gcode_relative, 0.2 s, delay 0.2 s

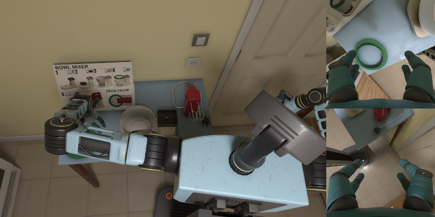R 436 -281 314, 14 40 -91, 94 -34 -1, 79, tips 18 -48 131, 19 48 131, -19 48 131, -19 -48 131. L 319 582 180, 3 6 -100, -35 -93 -7, 103, tips 18 60 132, 19 -60 131, -19 -60 131, -19 60 131. Base. Camera -142 207 1244, 49 2 -87, 12 -99 4

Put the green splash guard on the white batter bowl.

T1 G91 G1 X0.0 Y0.0 Z0.0 A0.0 B0.0 C0.0 S79.6
T2 G91 G1 X-14.0 Y23.7 Z5.2 A-0.9 B0.6 C1.7 S111.3
T2 M100 (thumb) 0.0 14.9 -9.9
T2 M100 (index) 0.0 -15.1 -10.0
T2 M100 (middle) 0.0 -15.1 -10.0
T2 M100 (ring) 0.0 15.1 -10.0
